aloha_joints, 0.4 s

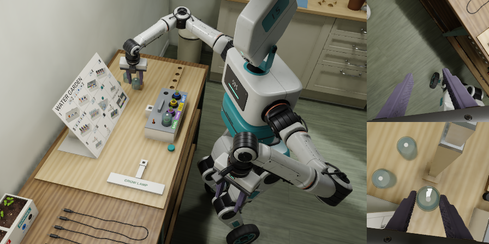R joints 112 56 -122 88 -88 89 -42, 476 -437 104, -8 -25 -96, -94 33 -1, 47. L joints 150 78 -120 103 -72 115 -124, 350 441 291, 0 0 -100, 51 -86 0, 60. Torso joints 328. Base. Camera 684 875 1148, -25 -66 -71, -95 29 6
[2.615, 1.366, -2.099, 1.798, -1.256, 2.007, -2.160, 0.47, 1.958, 0.981, -2.125, 1.538, -1.533, 1.547, -0.735, 0.37, 0.328, 0.000, 0.000, 0.000]

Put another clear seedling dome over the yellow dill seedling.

[2.616, 1.363, -2.098, 1.795, -1.254, 2.010, -2.160, 0.47, 2.101, 0.994, -2.092, 1.908, -1.469, 1.646, -0.543, 0.35, 0.326, 0.000, 0.000, 0.000]
